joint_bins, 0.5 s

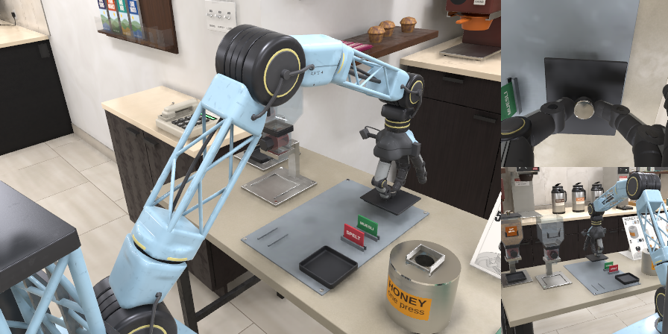R joints 18 33 9 83 -5 65 1, 785 -163 76, 1 0 -100, 99 -17 1, 21, tips 0 -24 175, 30 104 172, 0 21 177, -30 103 173. Torso joints 254. Base. Camera -205 -549 697, 66 59 -47, 64 -77 -6

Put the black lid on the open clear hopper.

123 109 129 108 131 166 130 11 128 128 128 128 125 129 128 128 128 128 127 129 128 128 128 128
